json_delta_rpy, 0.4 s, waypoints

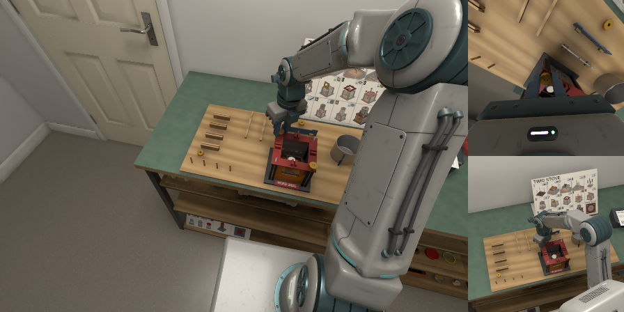R 521 111 144, 0 0 -100, 59 -81 0, 24. Camera -5 164 710, 57 11 -81, 19 -98 0

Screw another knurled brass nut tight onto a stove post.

{"arm": {"position": {"x": -0.6, "y": -1.3, "z": -0.2}, "rotation": {"roll": 0.0, "pitch": 0.0, "yaw": -52.8}, "grip": 0.00}}
